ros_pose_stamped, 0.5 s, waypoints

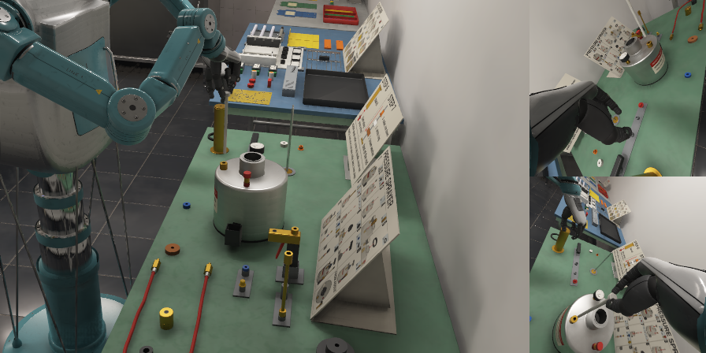R 429 119 388, 3 6 -100, 51 86 7, 5, tips 15 33 125, 16 61 126, 7 45 62. L 330 425 249, 0 0 -100, -87 50 0, 18, tips 15 -24 124, 15 -70 125, 6 -44 74. Base. Camera 723 -1173 868, -12 87 -48, 98 17 6
right_pose: {position: {x: 0.4289, y: 0.1195, z: 0.3883}, orientation: {x: 0.263, y: 0.964, z: 0.035, w: 0.007}}
right_gripper: {position: 0.0049}
right_thumb: {thumb_x: 0.0147, thumb_y: 0.0328, thumb_z: 0.1245}
right_index: {index_x: 0.0161, index_y: 0.0607, index_z: 0.1259}
right_middle: {middle_x: 0.0066, middle_y: 0.0448, middle_z: 0.0623}
left_pose: {position: {x: 0.3302, y: 0.4252, z: 0.2494}, orientation: {x: 0.500, y: -0.866, z: -0.001, w: 0.001}}
left_gripper: {position: 0.0184}
left_thumb: {thumb_x: 0.0155, thumb_y: -0.0237, thumb_z: 0.1242}
left_index: {index_x: 0.0152, index_y: -0.0702, index_z: 0.1251}
left_middle: {middle_x: 0.0062, middle_y: -0.0439, middle_z: 0.0743}
base: {forward: 0.0000, left: 0.0000, turn_left: 0.000}

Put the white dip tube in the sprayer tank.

right_pose: {position: {x: 0.4288, y: 0.1195, z: 0.3711}, orientation: {x: 0.263, y: 0.964, z: 0.037, w: 0.006}}
right_gripper: {position: 0.0000}
right_thumb: {thumb_x: 0.0167, thumb_y: 0.0418, thumb_z: 0.1225}
right_index: {index_x: 0.0176, index_y: 0.0519, index_z: 0.1228}
right_middle: {middle_x: 0.0066, middle_y: 0.0448, middle_z: 0.0622}
left_pose: {position: {x: 0.3303, y: 0.4249, z: 0.2496}, orientation: {x: 0.500, y: -0.866, z: -0.001, w: 0.001}}
left_gripper: {position: 0.0180}
left_thumb: {thumb_x: 0.0157, thumb_y: -0.0244, thumb_z: 0.1242}
left_index: {index_x: 0.0151, index_y: -0.0702, index_z: 0.1251}
left_middle: {middle_x: 0.0061, middle_y: -0.0440, middle_z: 0.0744}
